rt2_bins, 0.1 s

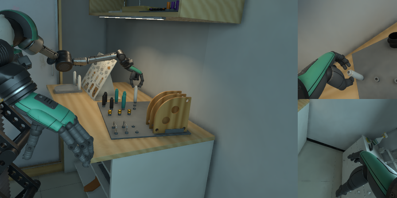R 401 -548 1035, 0 0 -100, 100 0 0, 96, tips 15 -12 123, 21 106 124, 4 106 125, -13 107 122, -28 104 102. L 621 519 927, 3 2 -100, -90 -44 -4, 31, tips 16 -24 124, 23 -71 125, 6 -70 125, -10 -40 66, -21 -39 59. Base. Camera 520 -1007 1303, 12 95 -29, 99 -10 8

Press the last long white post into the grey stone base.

0 128 128 128 128 128 128 0 128 128 128 128 128 128 128 128 128 128 128 128 128 128 128 128 128 120 128 128 128 185 128 124 128 128 130 128 128 130 128 128 127 126 128 128 126 128 128 128
